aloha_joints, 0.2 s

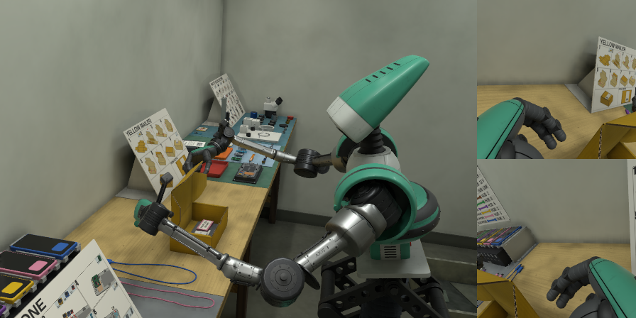R joints 62 41 -31 75 106 -66 14, 629 -160 958, -24 83 -50, 96 28 1, 30, tips 15 24 124, 24 69 125, 7 69 126, -10 40 66, -21 39 60. L joints 61 41 -29 75 104 -66 15, 631 162 959, -23 -83 -50, -96 27 -1, 30, tips 15 -24 124, 24 -70 125, 7 -69 126, -10 -40 66, -22 -39 59. Torso joints 178. Base. Camera 205 1251 1540, 18 -92 -33, -97 -22 6
[1.068, 0.711, -0.508, 1.314, 1.821, -1.156, 0.255, 0.31, 0.015, -0.024, 0.124, 0.024, -0.070, 0.125, 0.007, -0.069, 0.126, -0.010, -0.040, 0.066, -0.022, -0.039, 0.059, 1.081, 0.719, -0.535, 1.307, 1.853, -1.150, 0.242, 0.31, 0.015, 0.024, 0.124, 0.024, 0.069, 0.125, 0.007, 0.069, 0.126, -0.010, 0.040, 0.066, -0.021, 0.039, 0.060, 0.178, 0.000, 0.000, 0.000]

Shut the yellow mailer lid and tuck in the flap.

[1.068, 0.692, -0.525, 1.339, 1.796, -1.129, 0.293, 0.29, 0.015, -0.026, 0.124, 0.024, -0.070, 0.125, 0.007, -0.068, 0.125, -0.010, -0.040, 0.066, -0.021, -0.039, 0.059, 1.083, 0.700, -0.552, 1.328, 1.831, -1.128, 0.283, 0.30, 0.015, 0.025, 0.124, 0.024, 0.069, 0.125, 0.007, 0.068, 0.126, -0.010, 0.040, 0.066, -0.022, 0.039, 0.059, 0.178, 0.000, 0.000, 0.000]
